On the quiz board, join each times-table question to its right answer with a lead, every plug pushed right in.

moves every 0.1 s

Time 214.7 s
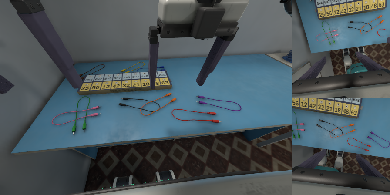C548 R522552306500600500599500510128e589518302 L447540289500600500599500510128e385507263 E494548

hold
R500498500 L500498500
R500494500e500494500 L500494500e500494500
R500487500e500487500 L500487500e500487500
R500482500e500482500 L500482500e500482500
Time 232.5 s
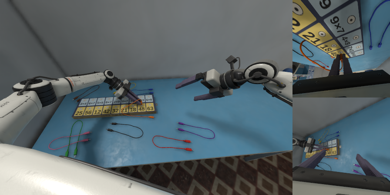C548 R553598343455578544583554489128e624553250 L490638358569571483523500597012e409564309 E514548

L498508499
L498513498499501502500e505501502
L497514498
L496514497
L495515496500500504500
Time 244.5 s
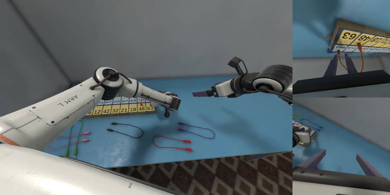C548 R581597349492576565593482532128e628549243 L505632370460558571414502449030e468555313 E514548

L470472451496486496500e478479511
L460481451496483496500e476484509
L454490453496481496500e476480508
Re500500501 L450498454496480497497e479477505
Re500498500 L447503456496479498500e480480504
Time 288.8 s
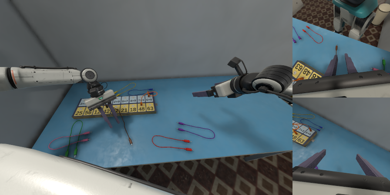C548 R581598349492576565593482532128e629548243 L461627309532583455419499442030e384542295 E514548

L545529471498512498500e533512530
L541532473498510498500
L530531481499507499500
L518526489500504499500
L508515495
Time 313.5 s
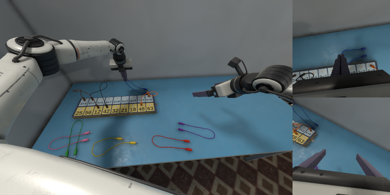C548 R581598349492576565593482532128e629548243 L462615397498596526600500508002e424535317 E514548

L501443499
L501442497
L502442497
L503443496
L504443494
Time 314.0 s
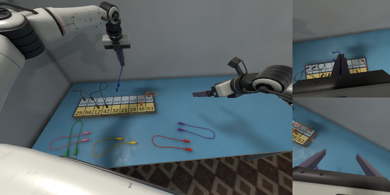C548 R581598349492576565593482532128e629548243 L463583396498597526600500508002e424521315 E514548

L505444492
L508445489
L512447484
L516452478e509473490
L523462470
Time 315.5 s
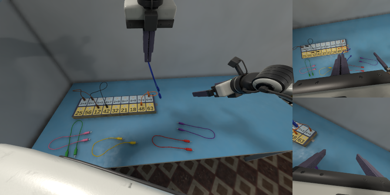C548 R581597349492576565593482532128e629548243 L503555345498597523600500508002e434498306 E514548

L526533469497500500500
L523539474497500499500
L519543478497500499500
L515547484497500499500
L511549488e510517509
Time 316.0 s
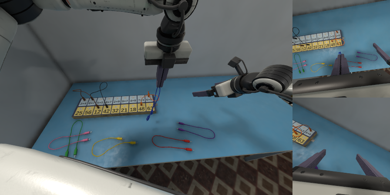C548 R581597349492576565593482532128e629548243 L515577331498598518600500508002e442505310 E514548

L504549493e506516508
L496547495e500517508
L483540497e487516507
L471533498e476513505
L465529497499500500500e471510503
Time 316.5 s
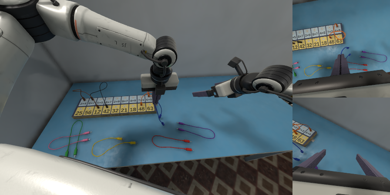C548 R581598349492576565593482532128e628548243 L509601328499598518600500508002e438513314 E514548

L464527497
L465527497
L465528497
L464528498
L464527497
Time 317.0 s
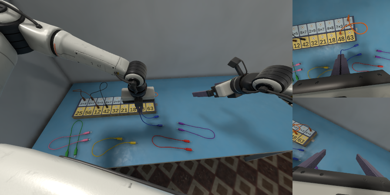C548 R581598349492576565593482532128e629548243 L490617327499598517600500508002e422520314 E514548

L465528497
L465529497
L466530497e471522493
L467530497e467531490
L468531497e469531488
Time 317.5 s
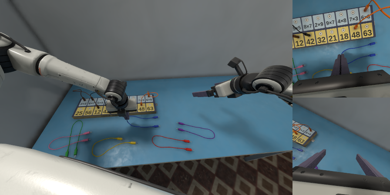C548 R581598349492576565593482532128e629549243 L471633325499599517600500508002e405532310 E514548

L470532498e473527487
L475530498e478525488
L481526499
L487520500
L492515500
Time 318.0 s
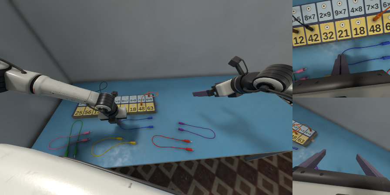C548 R581597349492576565593482532128e629548243 L458648324498599517600500508002e395542305 E514548

L496509499
L498504499500500500522
hold
hold
hold
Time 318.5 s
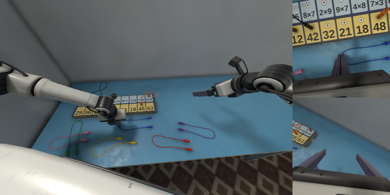C548 R581597349492576565593482532128e629548243 L457650324498599517600500508006e395544304 E514548

hold
hold
hold
hold
L497487499500497498504
L492473498500492495500
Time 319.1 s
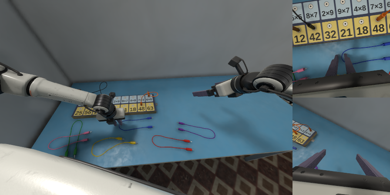C548 R581597349492576565593482532128e628548243 L456646323500599517599498512024e393543303 E514548

L482467494500481487500
L472468491499470481500
L466474489496463477500
L463482489493461474500
L462489488490461473500
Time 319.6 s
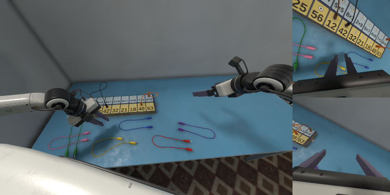C548 R581597349492576565593482532128e629548243 L439632318529594519566467567028e367543266 E514548

L461493488487461474500
L462497489484463474500e495508435
L463502489482465474500e501510451
L464509489480467474500e503510469
L465515489478470475500e503513483
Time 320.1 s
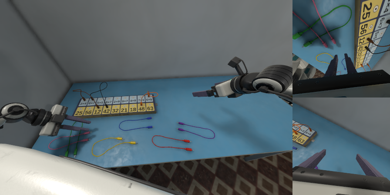C548 R581597349492576565593482532128e629548243 L418634312559578519492482598028e364548233 E514548

L474520492482478481500
L484523496488487488500
L493517498494494494500
L498508499
hold
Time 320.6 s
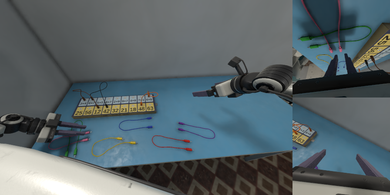C548 R581597349492576565593482532128e629548243 L412642310568570519473500596028e364552235 E514548

L500500500500500501500
hold
hold
hold
L499510500
L498519501500501500500e499499517
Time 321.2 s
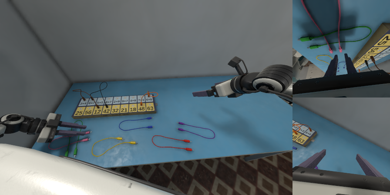C548 R581597349492576565593482532128e628548243 L412644310568571519473500596028e364553236 E514548

L498517501e498490523
L499512500e498485524
L500507499e499490515
hold
L500500501500500501500
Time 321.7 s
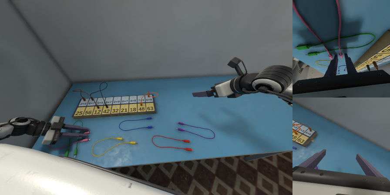C548 R581598349492576565593482532128e628549243 L411650310568571519474500596028e363549245 E514548

L500500500500500501472
hold
hold
hold
hold
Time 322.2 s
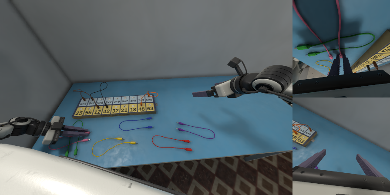C548 R581598349492576565593482532128e629549243 L411650310568571519474500596012e363548245 E514548

hold
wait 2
L498489501500500501500
L493477503501500503500e498487487
L482469507505502510500e499484479
L472464513508504518500e500484474
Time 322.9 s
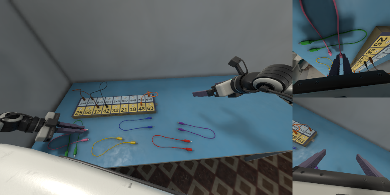C548 R581597348492576565593482532128e629548243 L408640312562576521475494597012e363544238 E514548

Re500499500 L465467518509505524500e501483481
L463475521509506527500
L466481523508507528500
L471485523507507529500
L477489523506507530500
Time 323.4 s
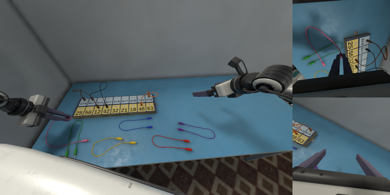C548 R581597349492576565593482532128e629548243 L389627323522593529496471596012e363536235 E514548

L481492524505508530500e499500521
L486495525503508531500e499507531
L490497526501508531500
L496500527499508532500
L501505527497507532500
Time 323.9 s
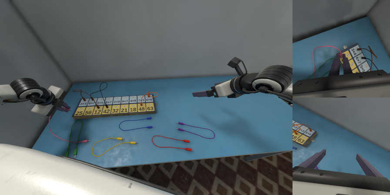C548 R581598349492576565593482532128e629549243 L383625337472590533528475593012e364539255 E514548

L508511528495506532500
L512517526494506530500
L512522519495504523500
L508523511497502514500e525519536
L504515504499502506500e513508517
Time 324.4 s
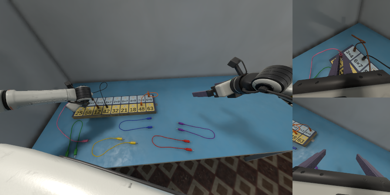C548 R581598348492576565593482532128e628548243 L388634349436571530542499591012e378553286 E514548

L501506501500501501500
hold
hold
hold
hold
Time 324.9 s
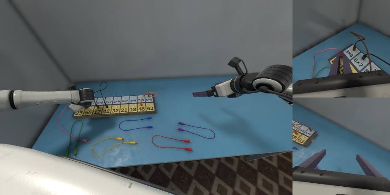C548 R581597349492576565593482532128e629548243 L388636349436571531543499590012e379553287 E514548

hold
hold
L500503500499500501500
L500505500
L500505500
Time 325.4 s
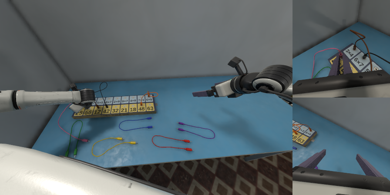C548 R581597349492576565593482532128e629548243 L388637349435570530543501591012e380554288 E514548

L500505500
L501506500
L501506500
hold
hold
hold
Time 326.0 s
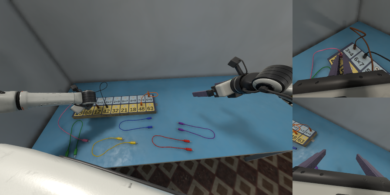C548 R581597349492576565593482532128e628548243 L388639349435570530543500590012e380555289 E514548

L501507498499501499500
L501511497
L501511496498500498500
L501511496
L502512495
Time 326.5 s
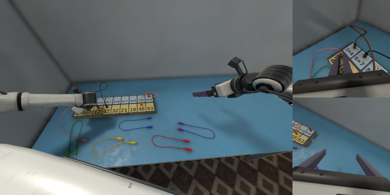C548 R581597349492576565593482532128e628548243 L388641349435569531543500590012e380555289 E514548

L502511495
hold
L502509495496500498500
hold
hold
L501504497498500499500
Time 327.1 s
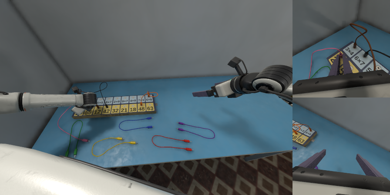C548 R581597349492576565593482532128e628548243 L388641349435569531543500590012e381556289 E514548

L500501499499500500518
L500500500
hold
L500500500500500500500
hold
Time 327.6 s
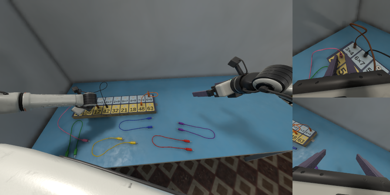C548 R581597349492576565593482532128e629548243 L388641349434569531543501590030e381556289 E514548

hold
L501498499
L506488495498500499500
L511476490495500499500
L516466477487501496500
